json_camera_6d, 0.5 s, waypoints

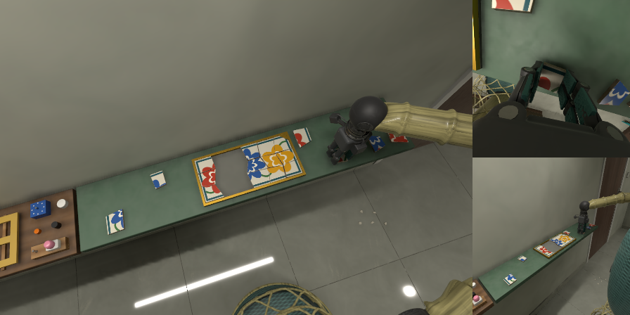R 336 -13 901, 4 41 91, 94 -33 11, 40. Base. Camera 856, -4 -41 -91
{"arm": {"position": [0.336, -0.013, 0.901], "rotation": [-0.349, -0.847, 0.401, 0.936, -0.333, 0.110], "gripper": 0.040}, "base": [0.000, 0.000, 0.000]}

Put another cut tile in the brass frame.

{"arm": {"position": [0.335, -0.019, 0.888], "rotation": [-0.349, -0.847, 0.401, 0.936, -0.334, 0.109], "gripper": 0.034}, "base": [0.000, 0.000, 0.000]}
